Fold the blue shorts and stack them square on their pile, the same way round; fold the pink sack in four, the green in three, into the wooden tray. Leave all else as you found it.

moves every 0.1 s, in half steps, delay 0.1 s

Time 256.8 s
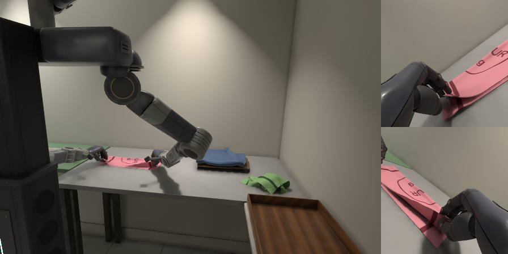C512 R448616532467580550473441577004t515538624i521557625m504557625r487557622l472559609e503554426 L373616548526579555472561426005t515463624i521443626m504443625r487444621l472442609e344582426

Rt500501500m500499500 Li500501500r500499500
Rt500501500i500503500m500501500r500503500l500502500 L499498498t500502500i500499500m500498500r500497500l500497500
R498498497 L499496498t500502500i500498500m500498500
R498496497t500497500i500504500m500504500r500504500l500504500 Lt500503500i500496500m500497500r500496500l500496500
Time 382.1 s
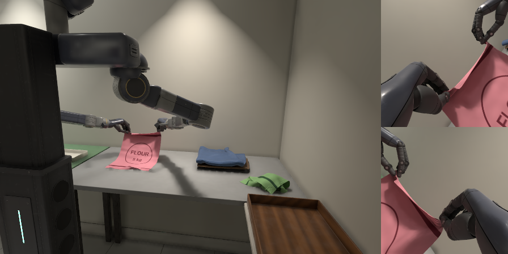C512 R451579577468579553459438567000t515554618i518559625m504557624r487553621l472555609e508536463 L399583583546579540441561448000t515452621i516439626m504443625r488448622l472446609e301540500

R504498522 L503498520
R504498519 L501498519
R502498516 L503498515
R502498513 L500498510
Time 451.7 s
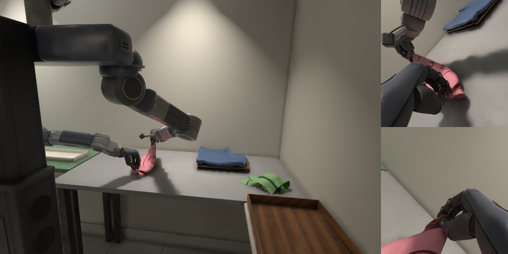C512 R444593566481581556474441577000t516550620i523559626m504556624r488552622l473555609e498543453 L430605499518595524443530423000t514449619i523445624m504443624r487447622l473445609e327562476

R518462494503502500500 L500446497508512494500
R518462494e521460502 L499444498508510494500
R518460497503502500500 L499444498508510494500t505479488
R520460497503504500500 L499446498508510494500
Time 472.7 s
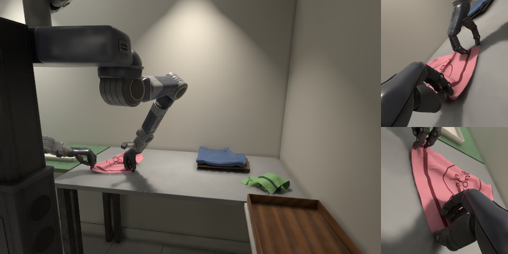C512 R419619519499600500424499566031t515523624i521570625m504569625r488570622l472572609e480507478 L369613514531592525429540442000t513446618i525450623m504441626r487449622l473447609e278541447

hold
R502506496
hold
Ri499501501
Rt501500501m500503501
hold
Ri500502500
Rt500502500i500499500m500498501r500498500l500498500
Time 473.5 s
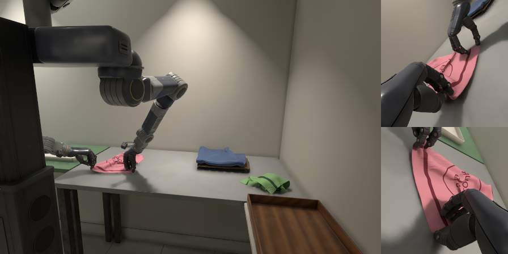C512 R419619519499600500424499565032t515524625i521570626m504571625r488570622l472572609e480507478 L369613514531592525429540442000t513446618i525450623m504441626r487449622l473447609e278541447

hold
R502506499t500503499m500499500r500495500l500495500
Rt500508498i500496499m500499499r500495500l500495500
R502504496t501515497i500493499m500497499r500496500
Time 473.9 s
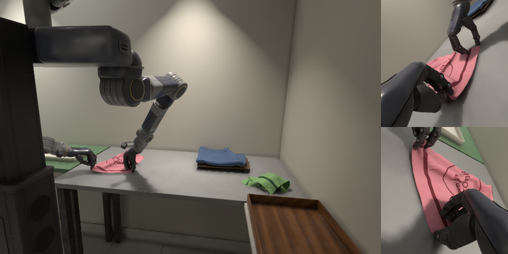C512 R419619520499600500424499565028t515526624i521568626m504569625r488567622l472569610e480507478 L369613514531592525429540442000t513446618i525450623m504441626r487449622l473447609e278541447

R504504495t502522493i500488497m500495498
Rt503529488i500484495m500492498r500499500l500499500
R502504496t502518492i500489496m500493498r500498500l500497500
Rt501506499i500494499m500497500r500497500
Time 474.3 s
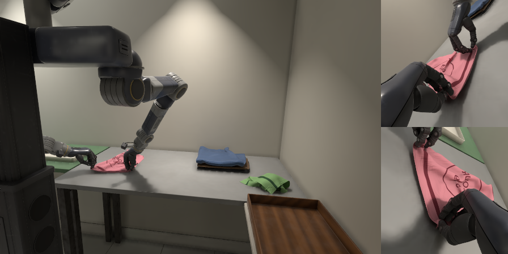C512 R419619519500600500424500566000t516548618i521559623m504562623r488564622l472566610e480507478 L369613514531592525429539442000t513446618i525450623m504441626r487449622l473447609e278541447

R500504497t500501501i500496499r500496500l501496500
Rt500496502i500498500m500501501
R500506497t499494503r500497500l500497500
Rt500493503i500501501m500501502
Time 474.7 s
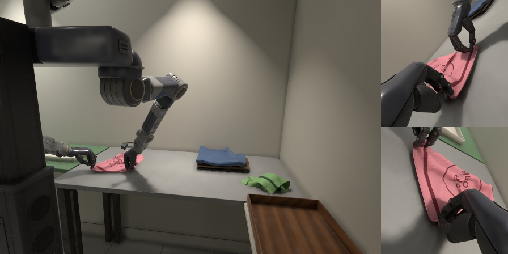C512 R419619520499600500425499566000t516546620i521557623m504560623r488559622l473561610e480507478 L369613514531592525429539442000t513446618i525450623m504441626r487449622l473447609e278541447

Rt500493503i500502502m500502502
hold
Rt499493502i500504501r500502500l500502500
R502506496t499494502i500504501m500501501
Rt499493502m500500501r500502500l500502500
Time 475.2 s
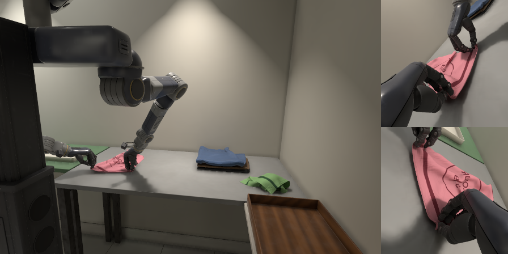C512 R419619520499600500425499566005t516539623i521558624m504560624r488560622l472562610e480507478 L369613514531592525429540442000t513446618i525450623m504441626r487449622l473447609e278541447

Rt500497501m500502501r500497500l500497500
R502504496t500505499i500498500m500499500
Rt501512496i500494498m500498499
Rt501514495i500493498m500497499
R502504496t502517492i499491496m500495498r500499500l500499500
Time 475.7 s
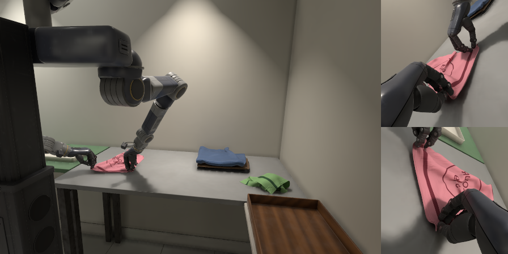C512 R419619520500600500424500566000t515547621i521555624m504558623r488557622l472559610e480507478 L369613514531592525429539442000t513446618i525450623m504441626r487449622l473447609e278541447

R502504496i499491497
Ri499491497r500499500l500499500
Rt503511495m500498500r500499500
R503506498t505519490i499486495m500495499r500499500l501499500
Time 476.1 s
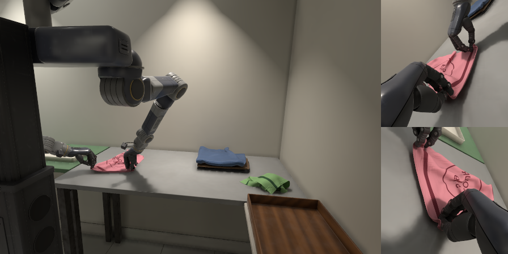C512 R419619519499600500424499566000t514549620i521555624m504556623r488555622l472557610e480507478 L369613514531592525429540442000t513446618i525450623m504441626r487449622l473447609e278541447

Rt505522488i499485494m500494498r500498500l501498500
Rt505522487i499484493
R503506498t506522487m501494497r500498500l500498500
R503504498i500483492
R502500499500500500500t502493505i501499501m500499502r500494500l500494500
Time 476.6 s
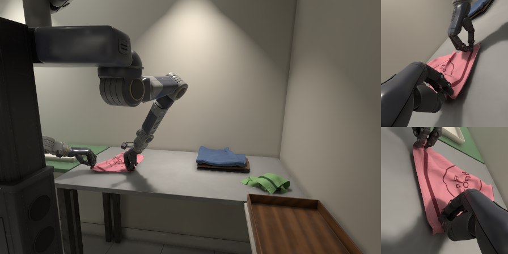C512 R419619519499600500424499566000t514551619i522555624m504555623r488553622l473555610e480507478 L369613514531592525429540442000t513446618i525450623m504441626r487449622l473447609e278541447

Ri499499501
Ri497499501m500498501
Rt501500502i499496500m500496500
Ri500495500m500495500r500499500
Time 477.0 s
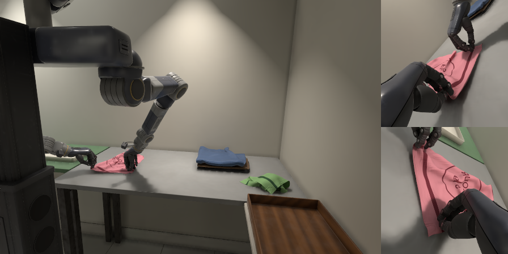C512 R419619519499600500424499565000t514546624i521554626m504553625r488548622l473550610e480507477 L369613514531592525429539442000t513446618i525450623m504441626r487449622l473447609e278541447

Ri500494499m500495500
R500502497t502503499i500494498
R502498496t502511496i499493497m501497498
R502496496t502507497i499496498m501500498r500502500l500502500
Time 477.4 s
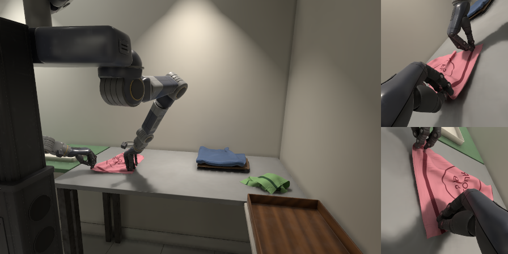C512 R419619520499600500424499565000t514545625i522552626m503550626r488547622l473549610e480507478 L369613514531592525429539442000t513446618i525450623m504441626r487449622l473447609e278541447

R502492499t501501499i499498499m501500499r500504500l500503500
R502488499t501491500i500504499m500505499r500510500l500508500
R500486497t501493500i500501499m500503500r500507500
R500488497t501489500i500507500m500508500r500509500l500508500
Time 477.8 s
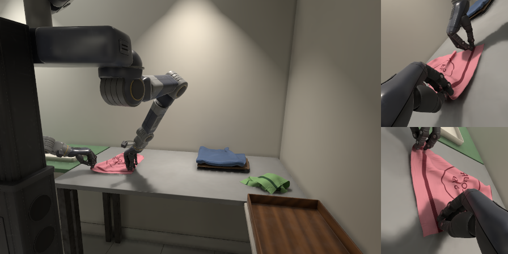C512 R419617519499600500424499565000t514542624i521555625m504554625r488554622l473555609e480505477 L369613514531592525429539442000t513446618i525450623m504441626r487449622l473447609e278541447

R500490497t500495500i500503500m500503500r500504500l500504500
R501490494500502500500t500490500i500509500m500509500r500509500l500509500
R501490492500506500500t500496500i500503500m500503500r500504500l500505500
R502490489500508500500t500490500i500510500m500510500r500510500l501508500
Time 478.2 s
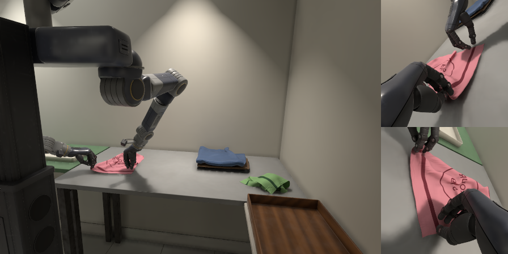C512 R419615519499600500426500567017t515531624i522563625m504563625r488563622l473565610e480502477 L369613514531592525429539442000t513446618i525450623m504441626r487449622l473447609e278541447

R502492486500508500500t500497500i499503500m500503500r500503500l500504500
R502494486500508500500t500491500i499509500m500509500r500508500l500509500
R501496487502508499500t500497500i500503500m500503500r500503500l499504500
R500496490500506497500t500493500i500506500m500506500r500506500l500506500
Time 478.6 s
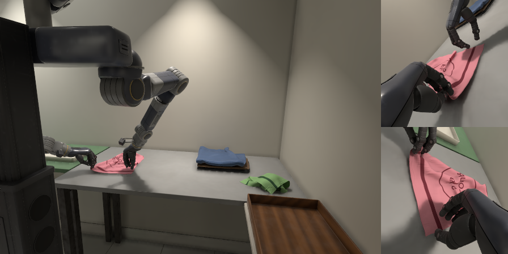C512 R419613516500600500429500571030t515524624i521570625m504570625r487570622l473572610e482501476 L369613514531592525429539442000t513446618i525450623m504441626r487449622l473447609e278541447

R500498493499504498500
Ri500503500
hold
hold
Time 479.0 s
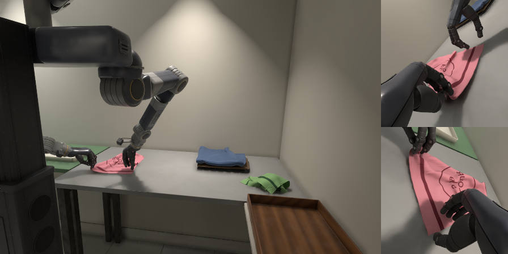C512 R419613515500600500431501573040t514519624i521574625m504574625r487575622l473576610e481501477 L369613514531592525429539442000t513446618i525450623m504441626r487449622l473447609e278541447

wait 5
R499502496
R500504493501502502500
R500506490
R500510490
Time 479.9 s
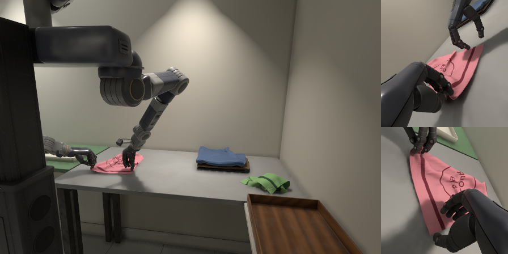C512 R419614515500600500432500573040t514519624i521574625m504574625r487575622l473576610e482502476 L369613514531592525429539442000t513446618i525450623m504441626r487449622l473447609e278541447

R499512491
R499512496
R500510497
R500506497
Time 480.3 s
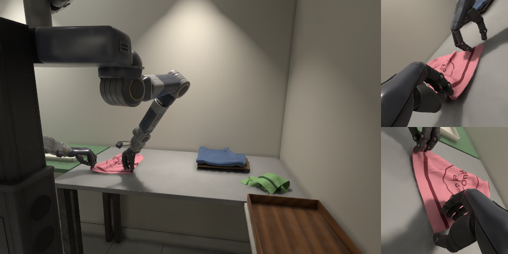C512 R418617514500600500432500573040t514519624i521574625m504574625r487575622l473576610e483505476 L369613514531592525429539442000t513446618i525450623m504441626r487449622l473447609e278541447

R502502499
hold
R500500497
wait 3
R500502497
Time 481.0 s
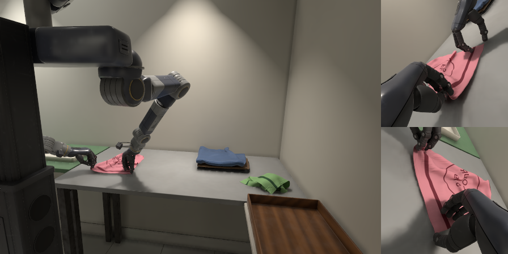C512 R418617514500600500432500573040t514519624i521574625m504574625r487575622l473576610e483506476 L369613514531592525429539442000t513446618i525450623m504441626r487449622l473447609e278541447

R500508497
R502512499
R502512499
R502512499
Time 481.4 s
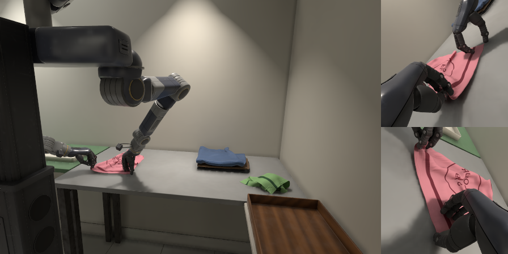C512 R418619514500600500432499573039t514519624i521573625m504573625r487575622l473576610e483508476 L369613514531592525429539442000t513446618i525450623m504441626r487449622l473447609e278541447

R503510498t501500500
R503508498i500502500
Rm500502501
R503506498
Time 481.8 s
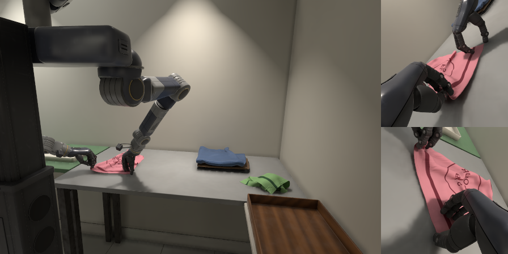C512 R418619514500600500432500573040t515519624i521574625m504574625r487575622l473576610e483508476 L369613514531592525429539442000t513446618i525450623m504441626r487449622l473447609e278541447

Ri500502501
hold
hold
Rt500502500i500499500m500500501r500494500l500494500
Rt501508499i500496499m500498499
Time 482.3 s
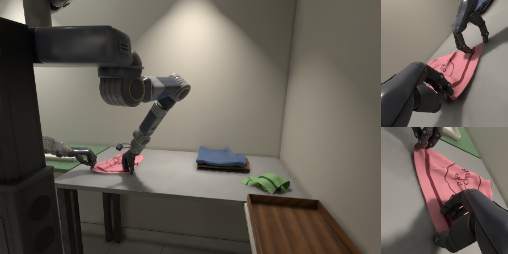C512 R418619514499600501432499573040t515519624i521574625m504574625r487574622l473576610e483508476 L369613514531592525429540442000t513446618i525450623m504441626r487449622l473447609e278541447

R502504499t501515498i500493499m500497499
Rt501516497i500492499m500496499
R500504497t502521494i500488498m500493499r500498500l500498500
Rm500493499r500496500l500497500
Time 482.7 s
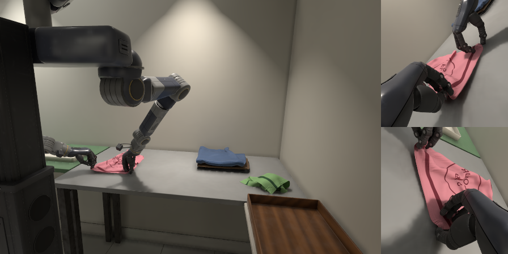C512 R418619514500600500432499573019t516534622i521567624m504570624r487569622l473570610e483508476 L369613514531592525429539442000t513446618i525450623m504441626r487449622l473447609e278541447

R504504495t500504499i500495499m500496500r500495500l500496500
R502504496t499495503i500500501m500498501r500495500l500495500
Rt499491504i500501501m500500501
R503506498t499492503i500502501m500500501r500497500l500496499
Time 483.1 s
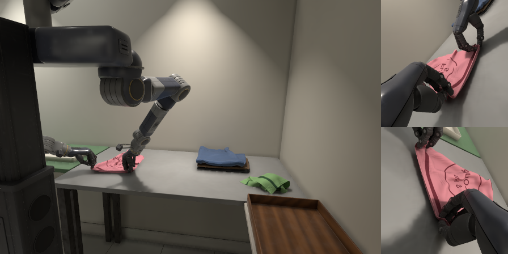C512 R418619514500600501432499573007t516540621i521560623m504564624r487563622l472565610e483509476 L369613514531592525429540442000t513446618i525450623m504441626r487449622l473447609e278541447

Ri500502501m500500501r500497500
Rt499496501i500503501l500498500
R502506496t499496501m500501501r500500499l500500501
Rt499494501i500505501m500503501r500504500l500504500
Rt499492502i500507502m500504502r500508500l500507500
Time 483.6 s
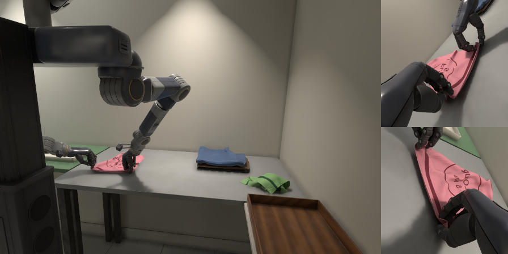C512 R418619514500600501432499573013t516534623i521560624m504563624r487560621l472562610e483509476 L369613514531592525429540442000t513446618i525450623m504441626r487449622l473447609e278541447

R503504498t500491502i500507502m500505502r500508500l500508500
Rt500491502i500508502l500505500
Rt500492501i500507501m500505501
Ri500507501
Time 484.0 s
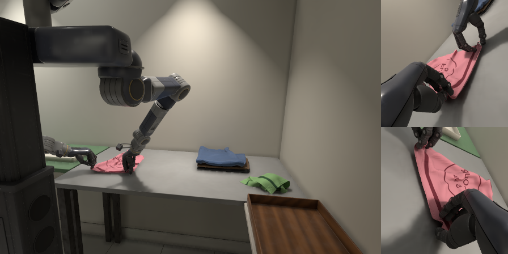C512 R418619514500600500432499573023t515528624i521566625m504566625r487569621l472570609e483508476 L369613514531592525429540442000t513446618i525450623m504441626r487449622l473447609e278541447

Rt499494501m500504501
R502506496t500502500i501500500m499500500r500494500l500494500
Rt500510498i500496499m500497499
Rt501516496i500492498m500495499r500495500
